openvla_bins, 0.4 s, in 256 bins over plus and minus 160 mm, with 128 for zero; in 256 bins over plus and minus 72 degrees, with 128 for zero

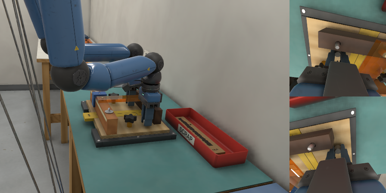R 7 93 953, -10 94 33, 36 34 -87, 21. L -66 24 1127, -10 94 33, 35 35 -87, 21. Base. Camera 1326, 10 -94 -33

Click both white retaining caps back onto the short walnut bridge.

138 75 117 128 128 128 33 138 78 114 128 128 128 33 128 128 128
